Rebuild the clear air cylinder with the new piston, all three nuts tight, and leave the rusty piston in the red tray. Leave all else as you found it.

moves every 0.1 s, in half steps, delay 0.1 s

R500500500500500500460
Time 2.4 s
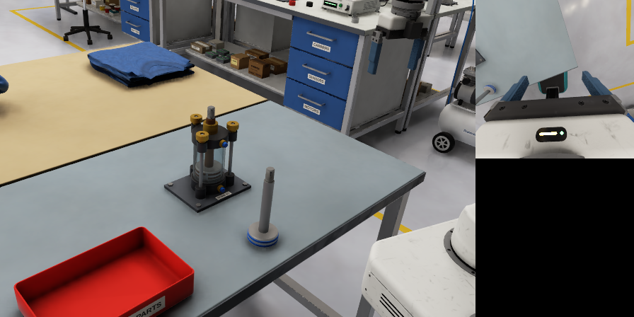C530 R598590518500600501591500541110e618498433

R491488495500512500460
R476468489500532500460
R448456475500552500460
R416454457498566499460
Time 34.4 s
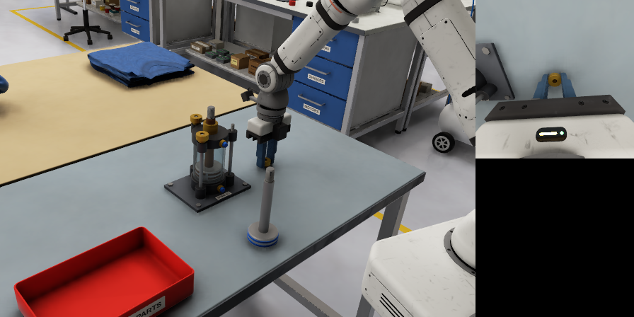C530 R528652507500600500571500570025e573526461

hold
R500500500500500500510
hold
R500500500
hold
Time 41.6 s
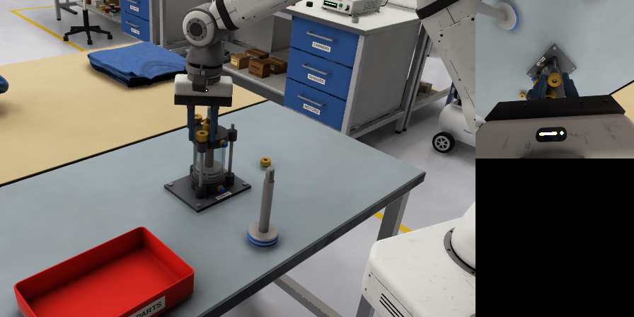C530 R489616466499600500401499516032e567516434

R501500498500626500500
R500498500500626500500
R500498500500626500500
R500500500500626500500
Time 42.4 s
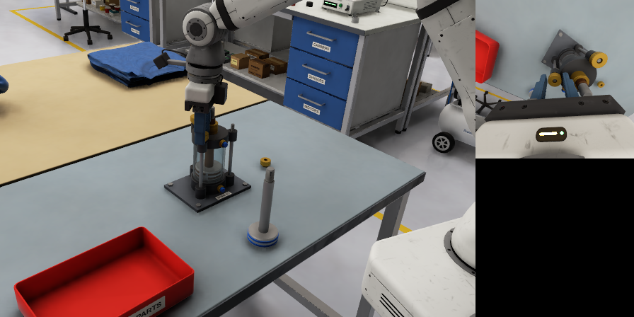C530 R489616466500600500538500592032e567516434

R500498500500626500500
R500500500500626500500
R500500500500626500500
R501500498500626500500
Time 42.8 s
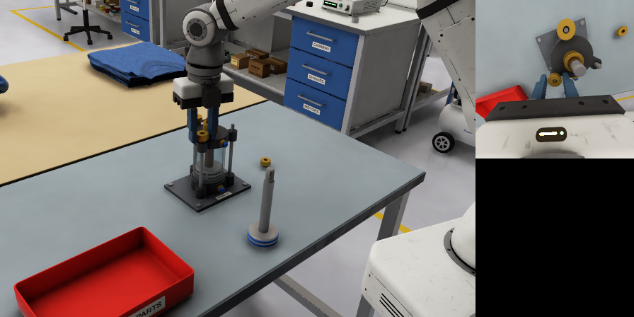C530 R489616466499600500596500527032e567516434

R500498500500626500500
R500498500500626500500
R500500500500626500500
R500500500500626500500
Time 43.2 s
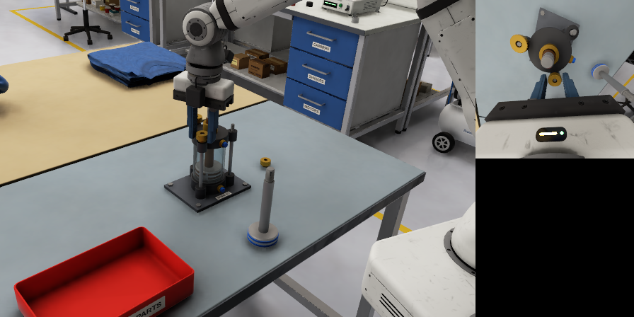C530 R489616466500600500574500433032e567516434

R500500500500626500500
R500500500500626500500
R500500500500618500468
R500500500500576500500
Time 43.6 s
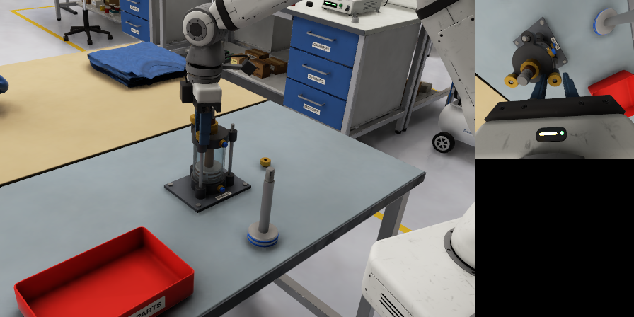C530 R489616466500600500505500400032e567516434

R500498500500530500500
hold
R500498500500492500500
R500498500500450500500
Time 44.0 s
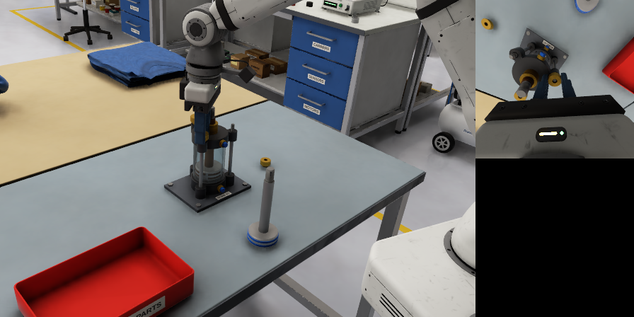C530 R489616466500600500484500401024e567516434

R500498500500404500500
R500498500500378500500
R500498500500374500500
R500498500500374500500
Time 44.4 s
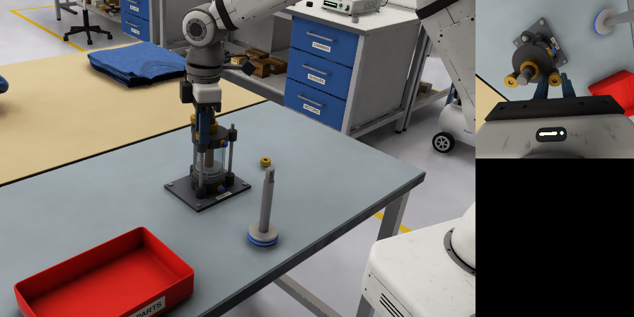C530 R489616466500600500547500412024e567516434

R500498500500374500500
R500498500500374500500
R500498500500374500500
R500498500500374500500
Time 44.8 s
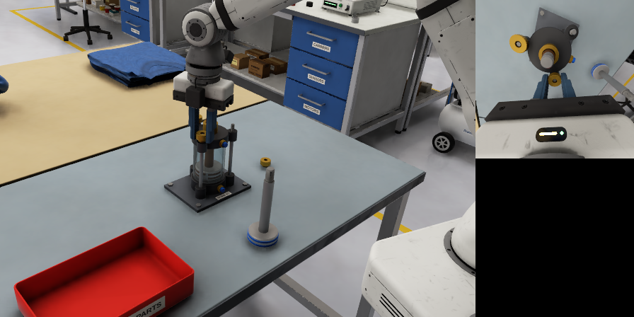C530 R489616466500600500600500493024e567516434

R500498500500374500500
R500498500500374500500
R500498500498374499500
R500498500498374499500
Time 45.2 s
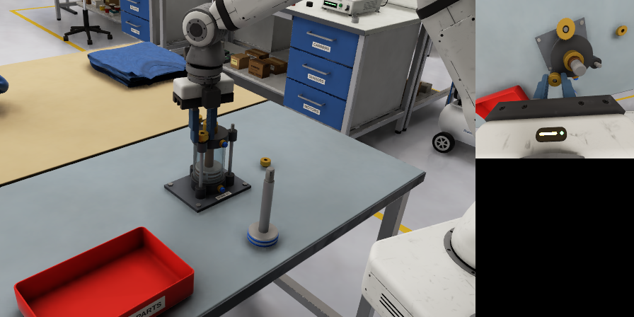C530 R489616466500600501575500566024e567516434

R500498500500374500500
R500498500500374500500
R500498500500374500500
R498498499500374500500
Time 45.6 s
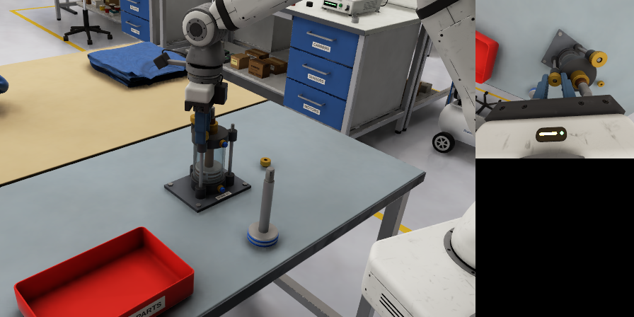C530 R489616466500600500495500600024e567516434

R498498499498374499500
R498498499498374499500
R498498499498374499500
R498498499497374501500
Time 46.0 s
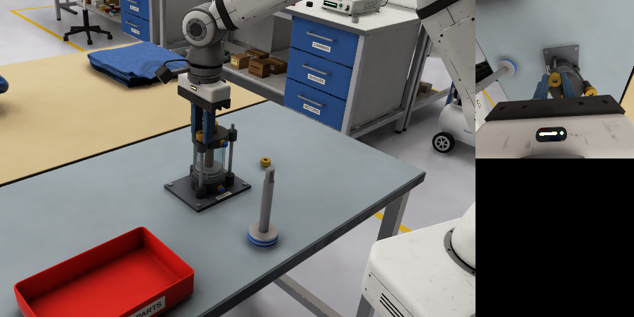C530 R489615466500600501419500558024e567516434

R498498499497374501500
R500498500500374500500
R500498500500382500500
R501498498500424500500
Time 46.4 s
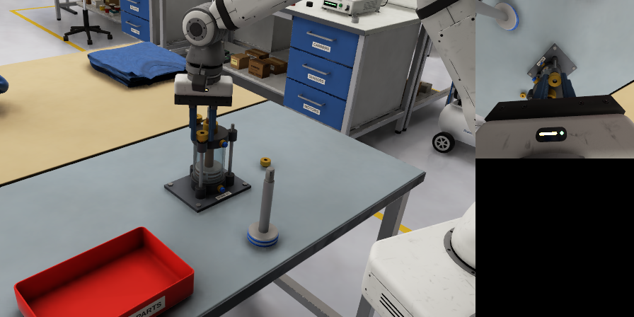C530 R489615466500600500407500464024e567516434

R501498498500468500500
hold
hold
R501500498500500500510
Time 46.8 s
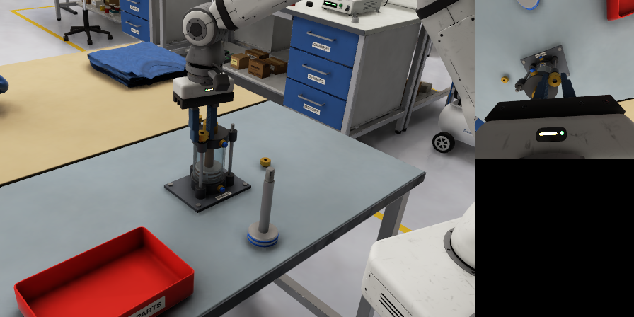C530 R489615466500600500413500451024e567516434

R501500498500500500508
hold
hold
R499498502500510500500
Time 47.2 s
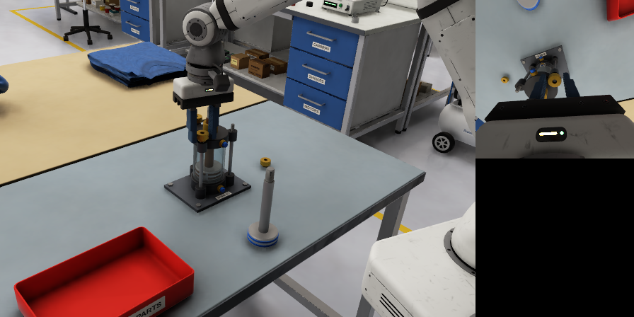C530 R489615466500600500413500451032e567516434

R500498500500550500500
R500500500500596500500
R500500500500620500500
R500500500500626500500
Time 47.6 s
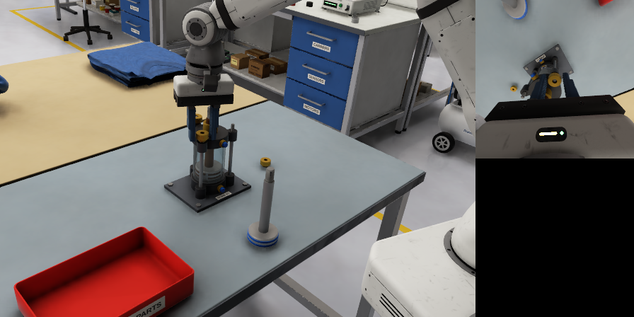C530 R489615466500600500400500505032e567516434

R500500500500626500500
R500500500500626500500
R500498500500626500500
R500498500500626500500
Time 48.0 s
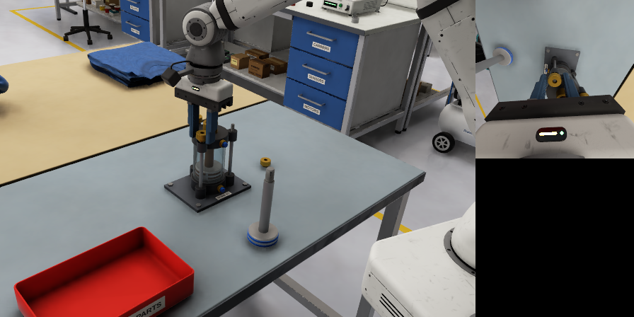C530 R489615466500600500433500574032e567516434

R500500500500626500500
R500500500500626500500
R500500500500626500500
R501500498500626500500
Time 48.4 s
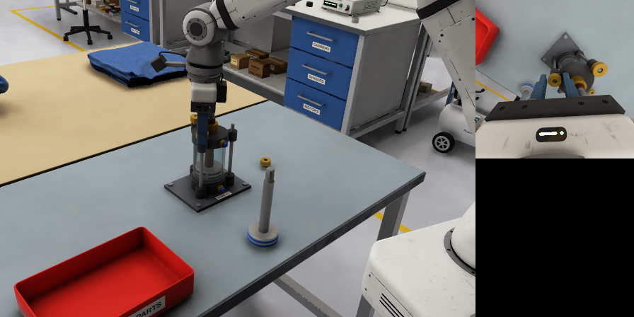C530 R489615466499600500517500599032e567516434

R501500498500626500500
R500500500500626500500
R500498500500626500500
R500500500500626500500
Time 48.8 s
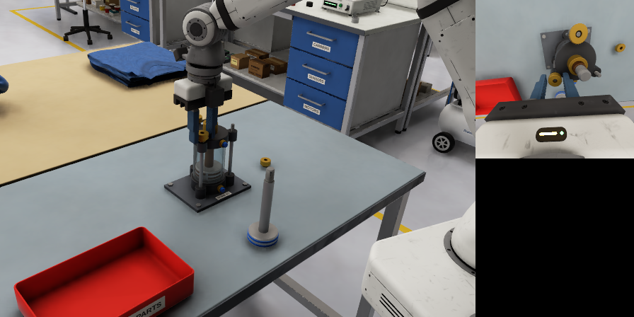C530 R489615466500600500588500548032e567516434

R500500500500626500500
R500500500500626500500
R500498500500626500500
R500498500500626500500
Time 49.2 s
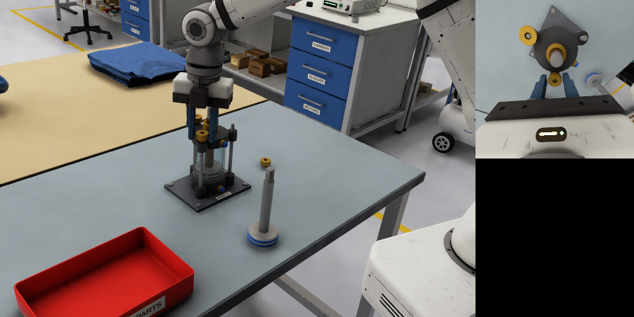C530 R489615466500600500592500461032e567516434

R500500500500626500500
R500500500500626500500
R500500500500626500500
R502498501500618500468
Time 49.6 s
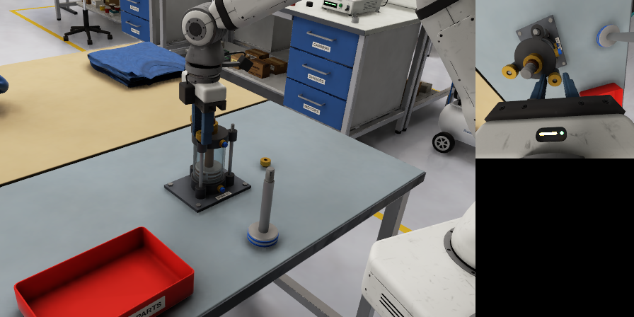C530 R489615466500600500527500404032e567517434

R502500501500576500500
R500500500502530501500
R500500500
R500500500501492498500
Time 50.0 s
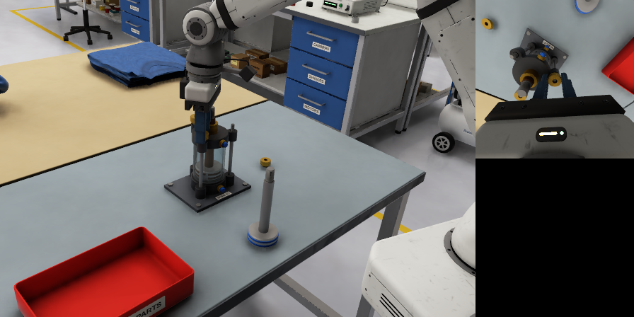C530 R489615466499600500482500402025e567516434

R500500500501450498500
R500500500500404500500
R500500500500378500500
R500500500500374500500
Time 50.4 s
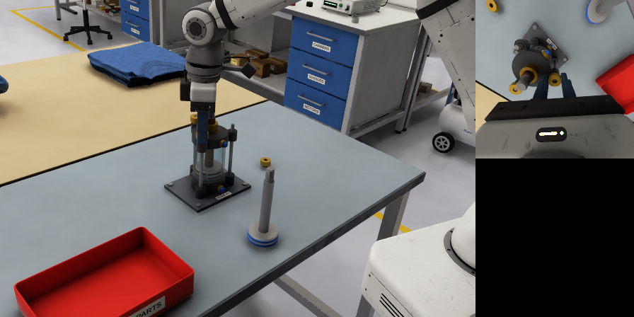C530 R489615466500600500526500404025e567516434

R500500500499374502500
R500500500499374502500
R500500500500374500500
R500500500500374500500
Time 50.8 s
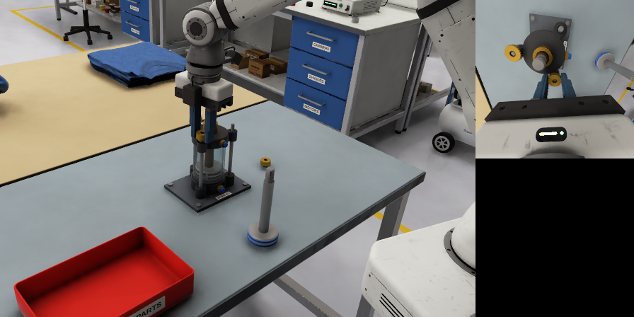C530 R489615466500600500592500461025e567516434

R500500500500374500500
R500500500500374500500
R500500500498374499500
R500500500498374499500
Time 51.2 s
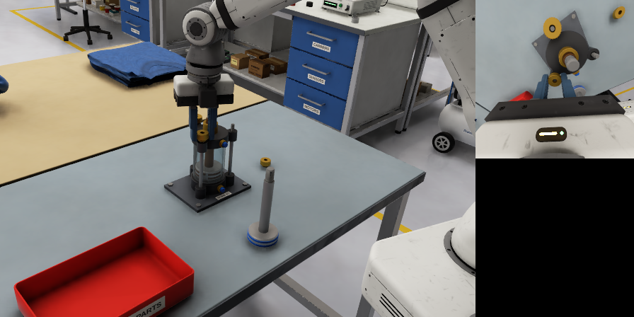C530 R489615466500600500588500548025e567516434

R500500500500374500500
R500500500500374500500
R500500500500374500500
R500500500500374500500
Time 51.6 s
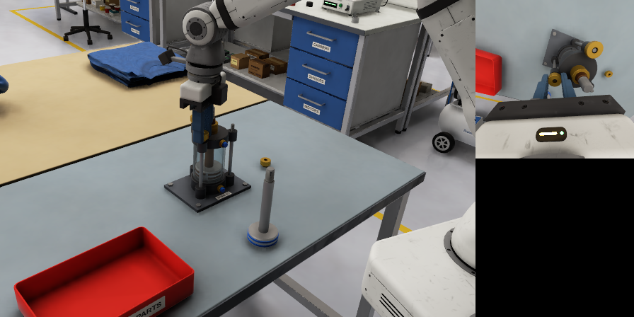C530 R489615466500600500518500598025e567516434

R500500500500374500500
R500500500500374500500
R500500500498374499500
R500500500498374499500
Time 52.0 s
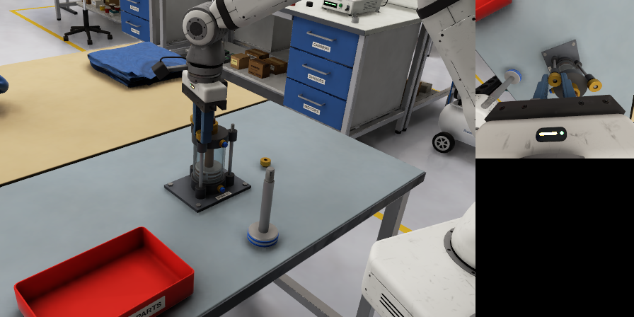C530 R489615466500600500434499575025e567516434

R500500500500374500500
R500500500500374500500
R500500500498374499500
R500500500498374499500
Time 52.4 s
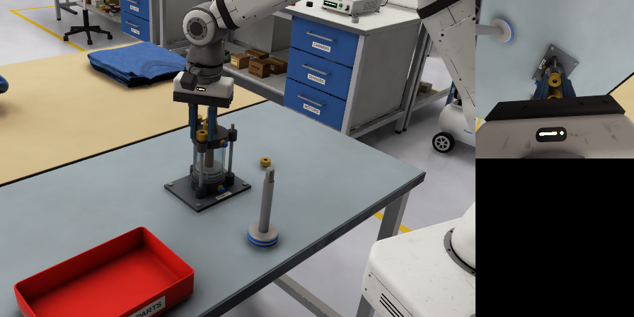C530 R489615466500600500400500495025e567516434

R500500500500374500500
R500500500500382500510
R500500500500422500507
hold
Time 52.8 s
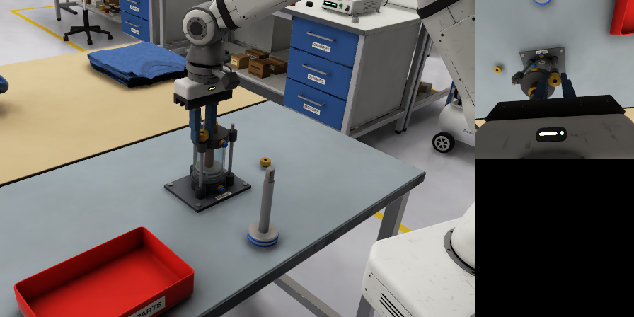C530 R489615466500600500438500422025e567516434

hold
R500500500500508500500
R500500500500550500500
R500500500500596500500
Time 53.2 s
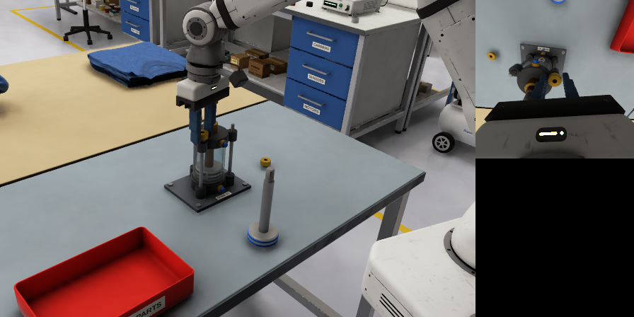C530 R489615466500600500438500421032e567516434

R500498500500622500500
R500498500500626500500
R500498500500626500500
R500500500500626500500
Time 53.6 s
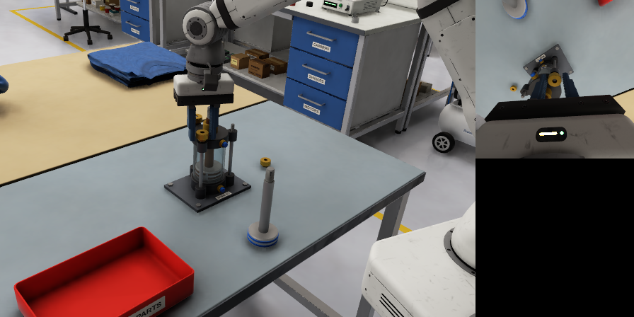C530 R489615466499600500400499494032e567516434

R501500498501626498500
R501500498501626498500
R500500500500626500500
R500500500500626500500
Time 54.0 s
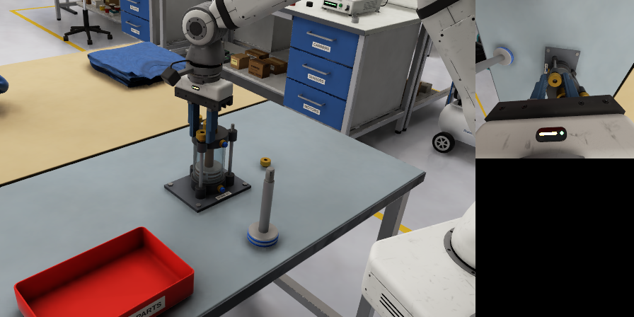C530 R489615466500600500442500582032e567516434

R500500500500626500500
R500500500500626500500
R500500500500626500500
R500498500500626500500
